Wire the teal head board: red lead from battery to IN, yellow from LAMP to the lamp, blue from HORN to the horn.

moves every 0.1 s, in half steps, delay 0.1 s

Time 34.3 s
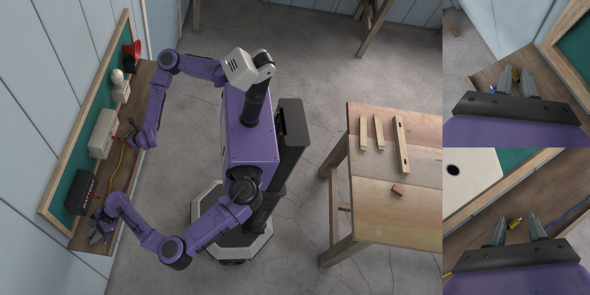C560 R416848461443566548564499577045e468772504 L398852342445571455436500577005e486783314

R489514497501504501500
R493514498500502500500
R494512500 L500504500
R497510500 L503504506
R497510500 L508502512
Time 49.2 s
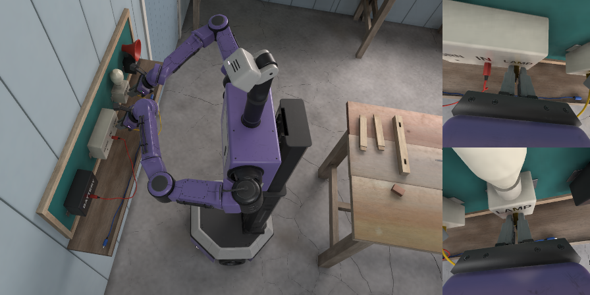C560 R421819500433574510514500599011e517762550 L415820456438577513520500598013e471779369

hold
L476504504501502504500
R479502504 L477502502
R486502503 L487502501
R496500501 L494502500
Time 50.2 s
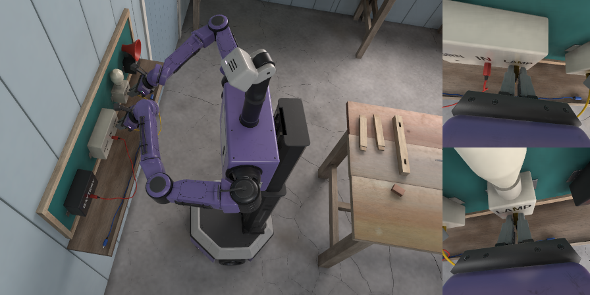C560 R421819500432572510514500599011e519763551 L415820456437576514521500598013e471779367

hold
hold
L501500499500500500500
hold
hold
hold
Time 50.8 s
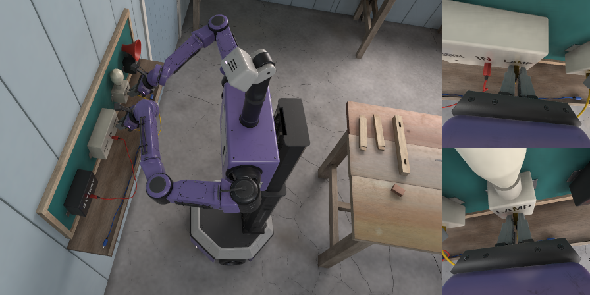C560 R421819500432572510514500599011e519763551 L415820456436576514521500598013e471779367

hold
L501500499500500500500
R504500499
hold
hold
R504500499500500500518 L501500499500500500514
L503500500499500499500
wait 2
R501496501 L504496499
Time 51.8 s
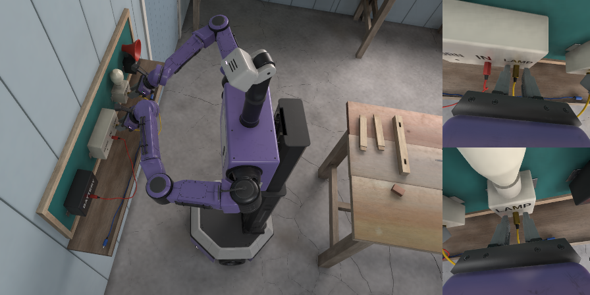C560 R421819500431572510514500599029e519763551 L415820456437576514521500598027e471779367

R507490499 L513482496
R516480499500502500500 L524470485500496500500
R525470501500506500500 L535460458500488500500
R530466505500514500500 L538462427500478500500
R527470511500520500500 L535468395501468499500
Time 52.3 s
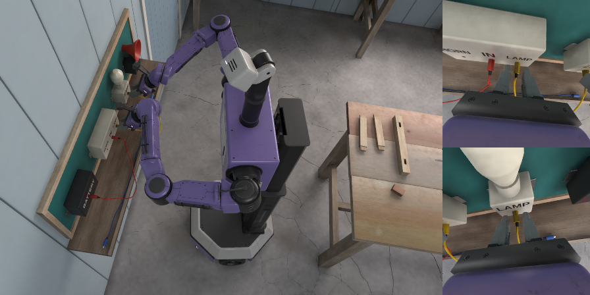C560 R424816501432572511516500599029e522763552 L420815452436576511518500598027e470775362

R521480516501526499500 L528478373500462497500
R516490523501532499500 L521484363500458497500
R518498524501534499500 L519488360499456499500
R521506527500534500500 L516492360499454499500
R526512527500534500500 L514494359499454499500e516480415
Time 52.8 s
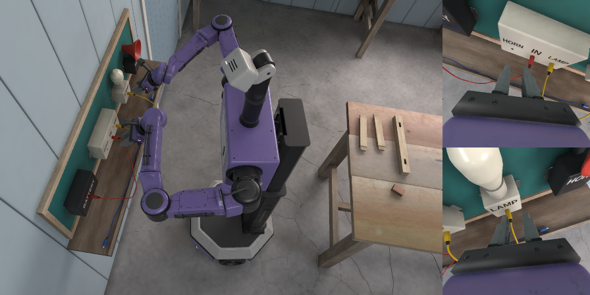C560 R429813505436572525537500593029e521762551 L425810425436576494490499599027e470768343

R528518529500534500500 L510496357500454497500
R528522529501534499500 L510498357500454497500
R526528527501534499500 L507502357499454499500
R526532527501534499500 L506506359499454499500
R525536529501534501500 L502514360499454499500
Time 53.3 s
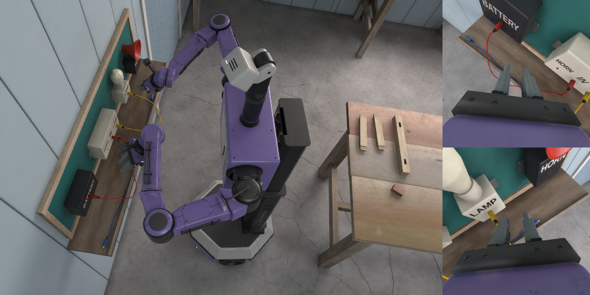C560 R434817511444572540559500581029e519762551 L428810395442577474458499591027e476765325

R525540529501534501500 L499524363499454499500
R525546526500534500500 L496538366499452499500
R526554522501534499500 L490554374499452499500
R528564520501534499500e463508491 L484570385500454497500
R527572516501532499500e459510489 L478584396499458499500
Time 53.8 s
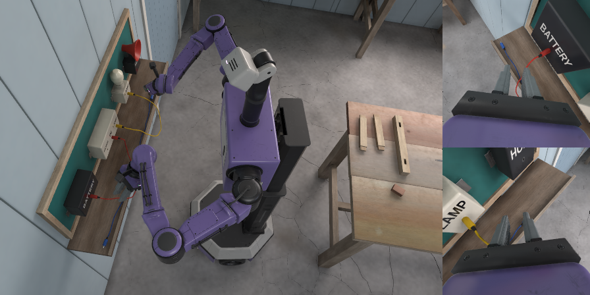C560 R440827516456572553577500564029e513762549 L427817367455577455430500571027e484767313

R525574512500532500500e455510485 L474594409500462500500
R520568503500530500500e450508479 L472598422500464500500e510534493
R514556495500526500500 L469596433500470500500e507556507
R505542487500522500500 L467586448500476500500e503552514
R499528487500516500500 L470566471500486500500
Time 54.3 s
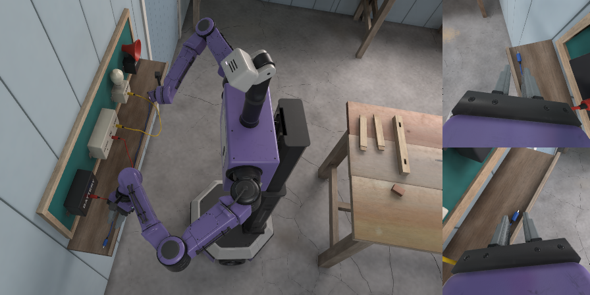C560 R444841518469572562589500545029e503764545 L421837348469578445413501549027e486778312

R497518489500510500500 L473542489
hold
L493506504
hold
L500500500500500500500
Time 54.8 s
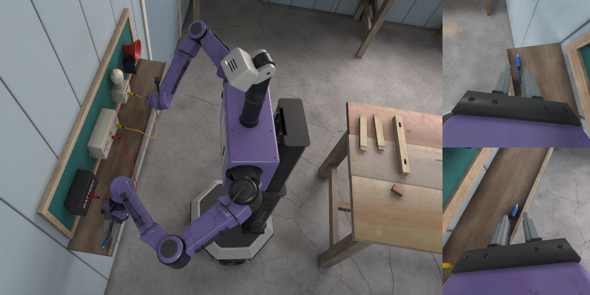C560 R444844516472572564592500540029e499764543 L417844346472578444411501546027e485781315

hold
hold
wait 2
R496504507500506500500 L494504494
R490508513500510500500 L488510487
R477516522500516500500 L481520477501500501500
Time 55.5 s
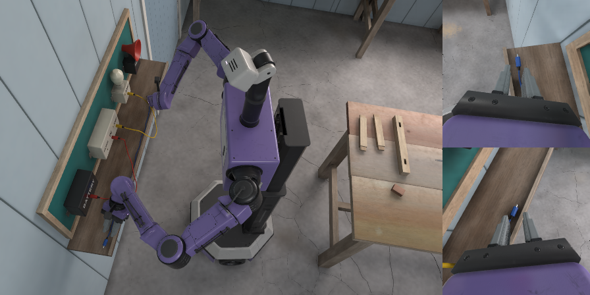C560 R444845517473572564592500538029e498764542 L417845345472578444411501545027e485782315

R471522528499518499500 L477524473
R471524530499514499500 L475522471
R474520528500508500500 L479520475
R484518521 L488518484
R490518513 L493518490
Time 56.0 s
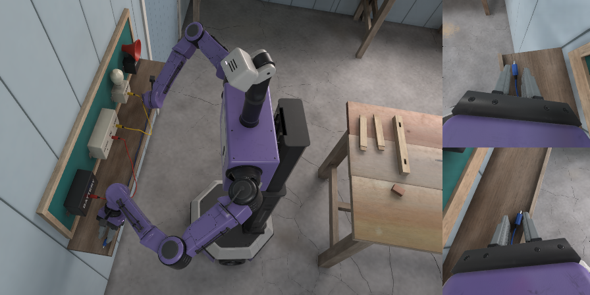C560 R438849523480572566596500529029e495765540 L412850340472578444411500545027e486784315

R494518506500500500500 L494516497
R494516500 L494516500
R496510501 L496512501
R499506501
hold
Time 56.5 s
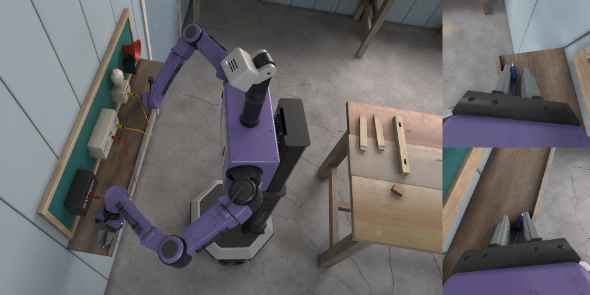C560 R436852524480572567596500529029e494766539 L411853339471578444411500545027e486786316

R500502500 L500500500
hold
R499500499500500500470 L500502500500500500473
R500500500
R500500500
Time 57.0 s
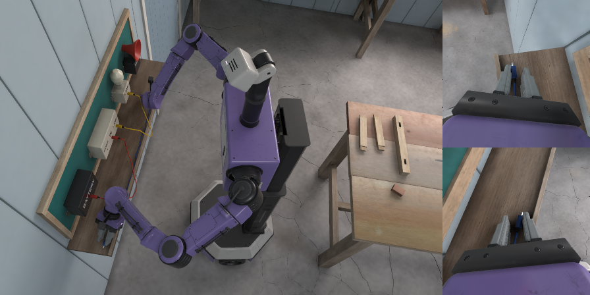C560 R436853523480572566596500529012e494766539 L411853339471578444411500545013e486786316

L500500500
hold
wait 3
R500496500500496500500 L506482503
R501494501500492500500 L515464507500504500500
R504490502500486500500 L534454515500514500500
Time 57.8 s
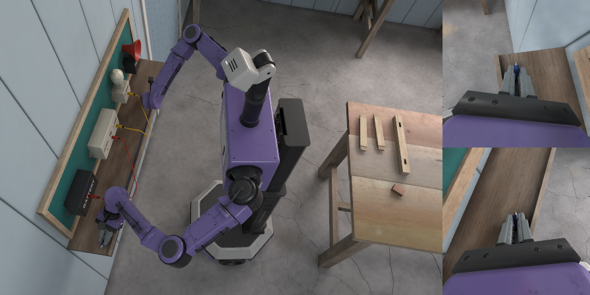C560 R436852523479572566595500530012e494766540 L411852340471578444411500546013e486785315

R506486503499484499500e529500519 L553462521500524500500
R506484503499480499500e532502519 L564478527500536500500
R506482503500480500500e538502522 L569494528500542500500
R507480504500478500500 L570506530499544499500
R505474509500476500500 L570510536500544500500
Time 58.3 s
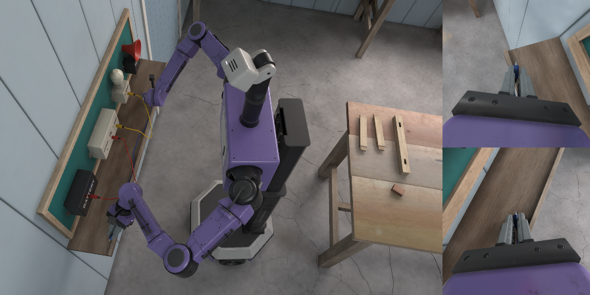C560 R438849524470572562590500544012e501766544 L424846345457577453426499567013e494781305

R504462524499474499500 L567510544500544500500
R505450540499470499500 L564508555500546500500
R503440552500468500500 L558508569500546500500
R503438555500468500500 L553506585500546500500e506514500
R500442550500468500500 L544504601500544500500e488520517
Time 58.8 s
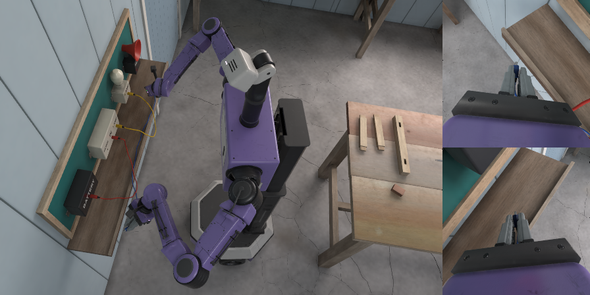C560 R438838532458573554578499562012e521765551 L438847358444577470452499588013e500782300

R498450541500468500500 L540504617500544500500
R495458530500466500500 L535502627500546500500
R494466522500466500500 L534500631500546500500
R494474514499466499500 L524488632500546500500
R494478508499466499500 L518478632500544500500
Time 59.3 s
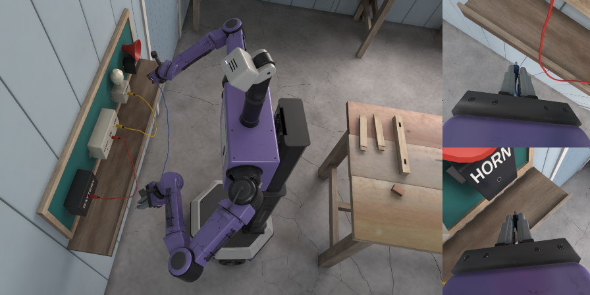C560 R438830538448574543563499578012e539768553 L445848382438577488481500598013e491786309

R494480506497466500500 L504460626500542500500
R494480506499466501500 L493446620501538499500e453496561
R496480507499466501500 L479432611501534499500
R497478508500466500500 L468424603501532499500
R497478511499468499500 L453420592500528500500
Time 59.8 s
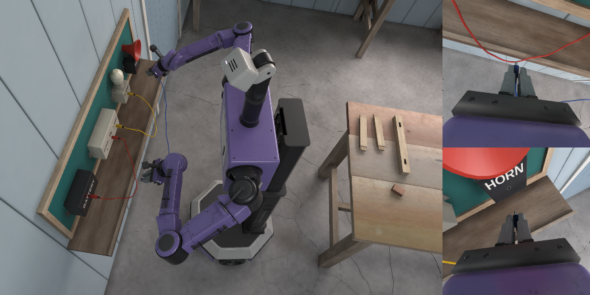C560 R437826540439574528541500591012e549770551 L444838408437578506510500600013e481784323

R498476513499468499500 L437422582500522500500
R495474515499468499500 L417430563501514501500
R493476515500470500500 L404438547501508501500
R483480514500478500500 L402452530
R474486511500484500500 L409466521
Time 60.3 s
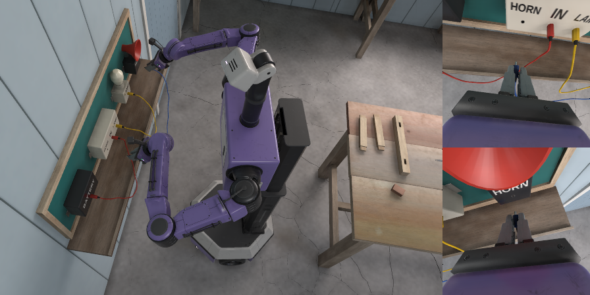C560 R436821543435575513519500598012e554771550 L428823423438577514523500597013e474778333

R472492508 L428482511
R476496504 L449492505e497508517
R484498501 L473498501e500510508
R494500500 L490500498500500500500
hold
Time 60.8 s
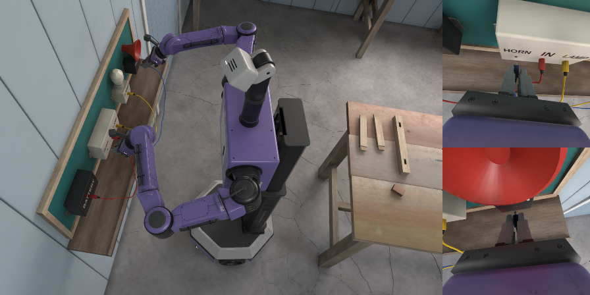C560 R430819544434575509514500599012e549770551 L416819426438577515523500597013e473778337

hold
hold
hold
hold
hold
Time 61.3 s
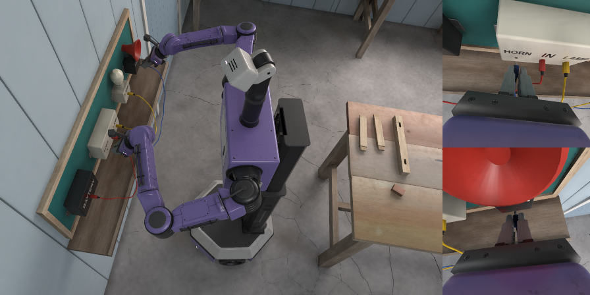C560 R431819544434575509514500599012e549770551 L415819426438577515523500597013e473778337

hold
hold
hold
hold
L500500500
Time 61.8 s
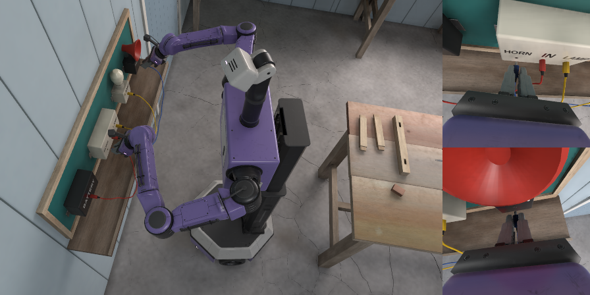C560 R431819544434575509514500599012e549770551 L415819426438577515523500597013e473778337

hold
hold
hold
hold
hold
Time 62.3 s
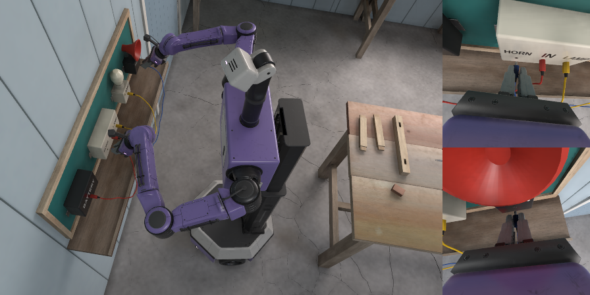C560 R431819544434575509514500599012e549770551 L415819426438577515523500597013e473778337

hold
hold
hold
hold
hold
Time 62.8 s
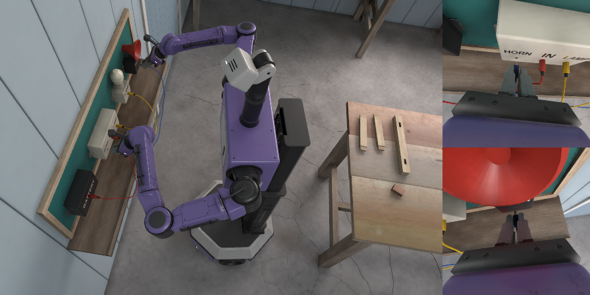C560 R431819544434575509514500599012e549770551 L415819426438577515523500597013e473778337

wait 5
R496500501500502500500 L496502501
R493500501 L493504501500498497500
R489500503 L487504501
R487500504500502500500 L486502503
R486500503 L486500503
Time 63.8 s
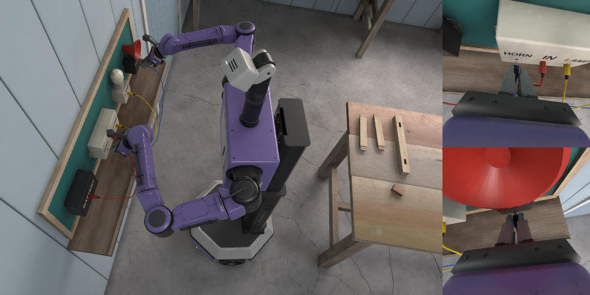C560 R429819545435575510515500599012e548769552 L413820426439578514522500598013e473779338

R486498503 L486500503
R486498503 L487498501
R483500502500500500500 L483500502
R482500504 L480500502
R479500504 L477502502
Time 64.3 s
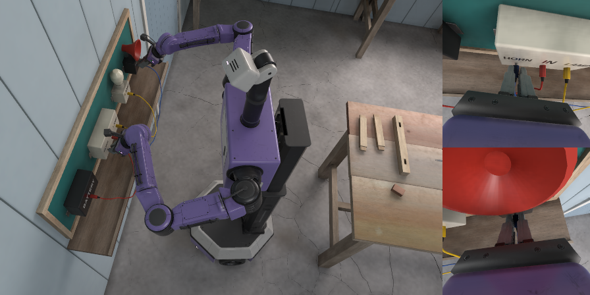C560 R427819545436576510515500599012e544769552 L412820426440579514522500598013e472779340

R476500504 L476502504
R473502504 L473502504500500503500
R474502505 L473502504
hold
L476504504
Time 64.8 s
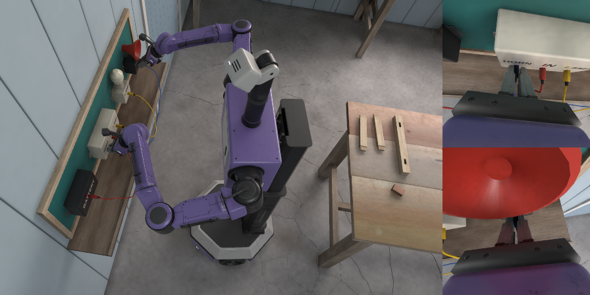C560 R426819545436576510515500599012e542768552 L411820426441579513522500598013e472778341

R476502504
hold
hold
hold
R486502503 L486504503
R496500501 L493504501
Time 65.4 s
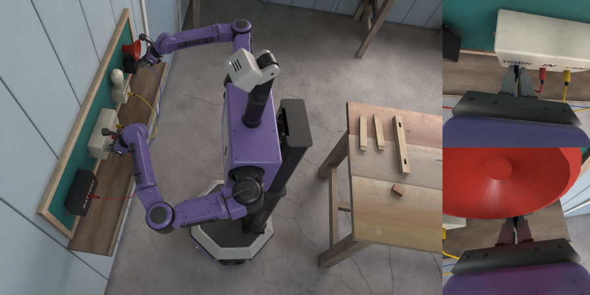C560 R426819545436576510515500599012e542768552 L411820426441579513522500598013e472778341

R500500500 L500502500
R504500499 L501502499
L501502499
hold
hold
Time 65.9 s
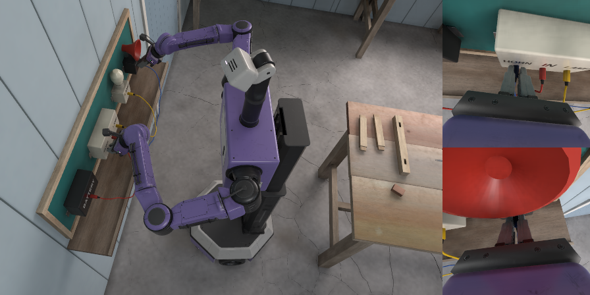C560 R426819545435575510515500599012e545769552 L411820426439578514522500598013e472778339

hold
R504500499500500500528 L501502499500500500527
R504498499
R503498500
hold
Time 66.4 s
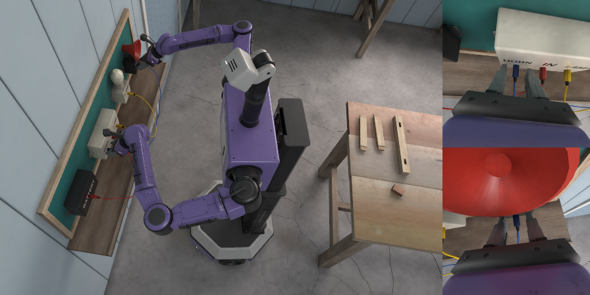C560 R427819545434575510516500599040e546769552 L411820426439578514522500598040e472778340

R504492499 L507492499
R517478498 L518478496
R536456494500500497500 L537456492499498499500
R558436491499498493500 L557434490500496497500
R572422489499498490500 L570420489499492496500
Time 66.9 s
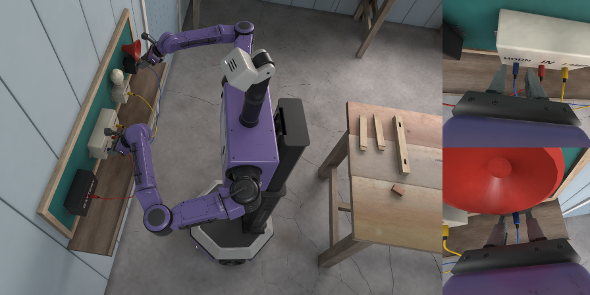C560 R430815545435575510516500599040e550770551 L415816426439578513522500598040e472775337

R578416489496498487500 L577416488499488493500
R568426487496498487500 L568426490497488494500
R553444491497498489500 L553444491497490494500
R533466494 L531466495
L514484497
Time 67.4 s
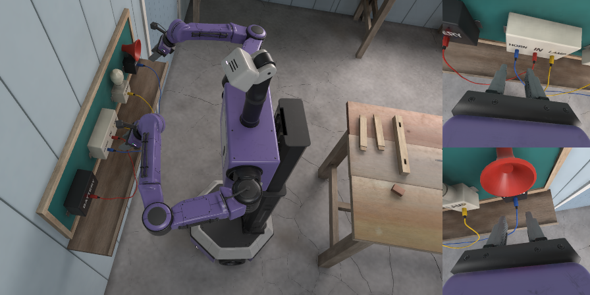C560 R445800542441580508514500599040e559771549 L429800423441580508515500599040e472764336

hold
hold
hold
hold
L501500499
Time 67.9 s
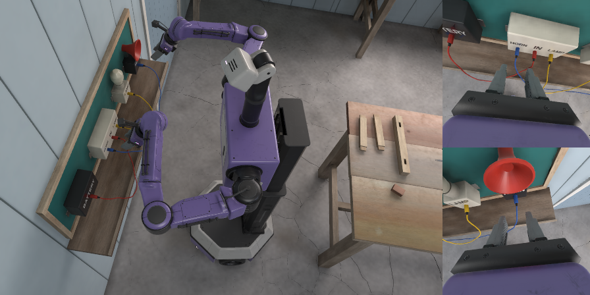C560 R446799542442581508514500599040e559771548 L430799423442581508514501599040e472763336

hold
hold
hold
hold
hold
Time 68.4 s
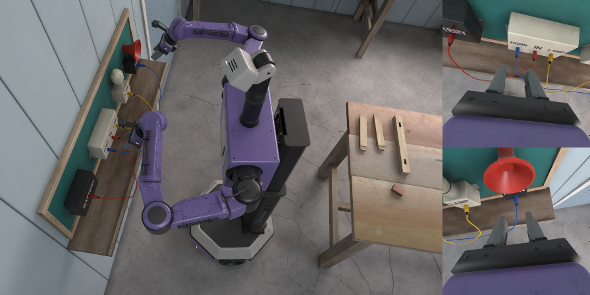C560 R446799542442581508514500599040e559771548 L430799423442581508514501599040e472763336

done
